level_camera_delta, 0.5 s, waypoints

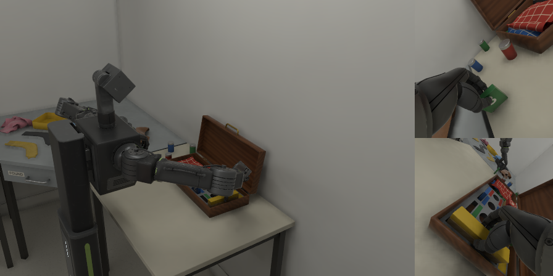R 86 988 1486, 0 100 0, -56 0 83, 26, tips 13 21 104, 17 60 105, 3 60 105, -11 59 102, -24 58 93. L -342 992 1955, 5 100 3, -85 5 -52, 9, tips 13 -30 103, 18 -52 105, 4 -52 105, -11 -51 102, -23 -49 92. Base. Camera 1048, 1 42 91, 100 -2 0

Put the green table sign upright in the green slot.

R499501501500500500507t500496500i500504500m500503500r500505500l500505500 L500489500500500500491t500486495i499508498m500504499r500502499l500500500 B500500500
